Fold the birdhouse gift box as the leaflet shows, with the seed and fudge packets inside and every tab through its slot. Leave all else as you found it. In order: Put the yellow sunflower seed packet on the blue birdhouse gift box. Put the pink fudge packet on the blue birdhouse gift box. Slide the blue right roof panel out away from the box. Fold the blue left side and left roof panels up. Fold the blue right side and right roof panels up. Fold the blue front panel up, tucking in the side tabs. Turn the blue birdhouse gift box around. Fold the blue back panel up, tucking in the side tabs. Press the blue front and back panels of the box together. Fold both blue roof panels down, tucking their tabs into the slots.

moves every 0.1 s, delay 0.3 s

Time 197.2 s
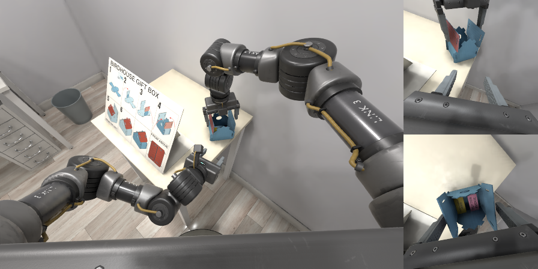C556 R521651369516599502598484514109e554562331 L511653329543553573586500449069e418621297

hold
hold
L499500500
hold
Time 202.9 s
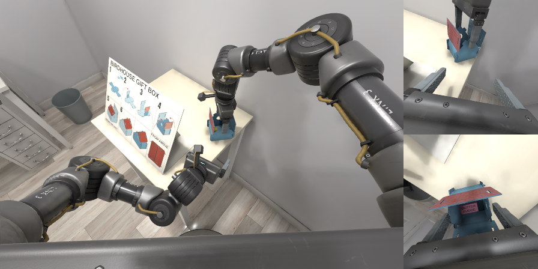C556 R521655369500600500486500599097e558552332 L511653329542553573587500450109e419622296

R500471500499476500500
R500482500499465500500e500485499
R500492500498457498500e494494499
R500497500498454497500e488499499
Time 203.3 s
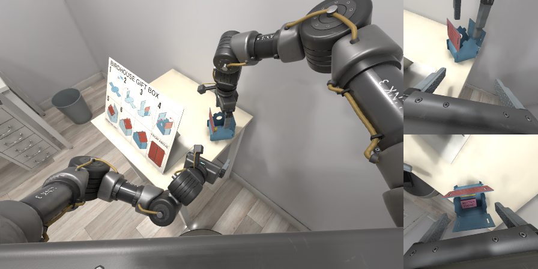C556 R521643369500600500477500597110e560545332 L511653329542553573587500450109e419622296

R500499500498454495500e485502499
R500499500498454495500e484504499
R500501499497455495500e485504499
R500501500497455495500e487504499
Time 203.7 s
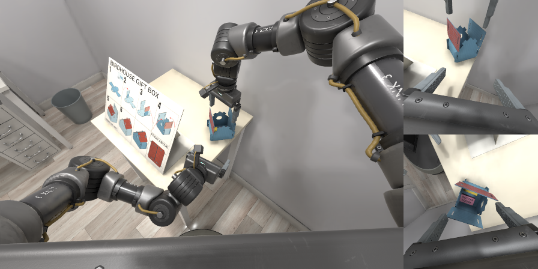C556 R521640369503600499428503570110e558540331 L511653329542553573587500450109e419621296

R500504500498460495500
R501510500498467494500e487509499
R501518500499476493500e484516499
R501525500500485493500e482523498
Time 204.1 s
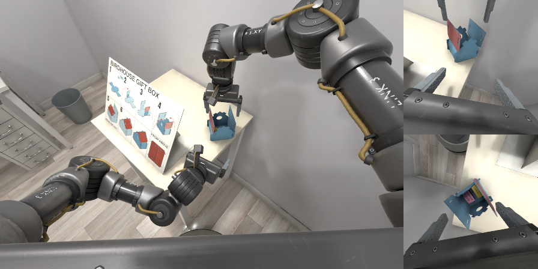C556 R521641369512599499401512511110e551542331 L511653329542553573587500450109e419622296

R500523500501492495500e486519498
R500513500e494512499
R500504500
hold
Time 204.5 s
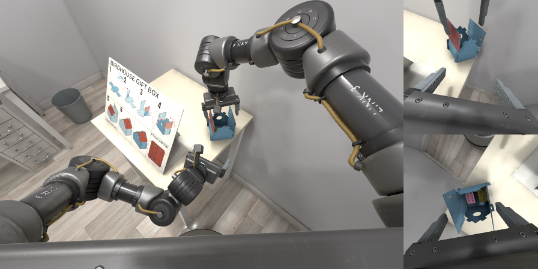C556 R521649369520598502403520487110e545549330 L511653329542553573587500450109e419622296

hold
R498500499500500498486
R496500499500500496472
R495501498501500495500
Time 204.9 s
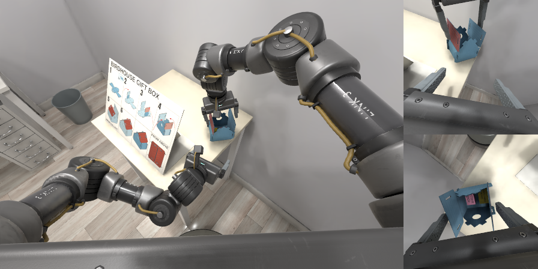C556 R521650369520598503403520487110e545551330 L511654329542553573587500450109e419622296

R495502498501501495468
R495503499501500496500
R495504499500500497490
R497504499500500499490
